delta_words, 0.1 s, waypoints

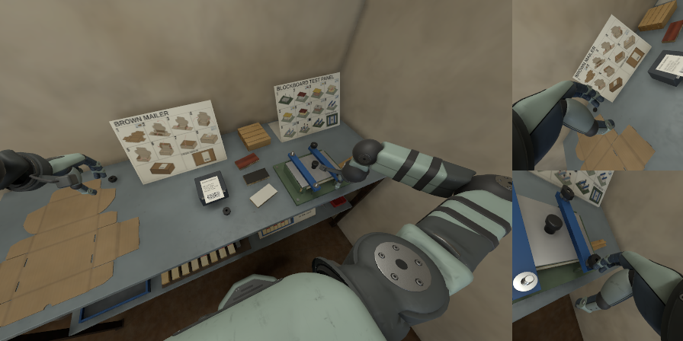R 341 575 385, 0 100 -1, 62 1 79, 61, tips 12 1 104, 20 72 106, 5 78 105, -8 34 55. L -391 349 229, 0 100 1, 23 1 -97, 36, tips 12 -15 104, 20 -63 105, 6 -63 105, -8 -34 55. Base. Head -23 53. Camera 698, 0 80 61, 100 0 0

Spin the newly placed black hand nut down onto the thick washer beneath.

R right 5 up 15 away 10 tipaway 0 open 7t500500500i501516497m500501500r500500500 L up 1 close 1t500500500i499500500m500500500r500500500 B499501500 E503500
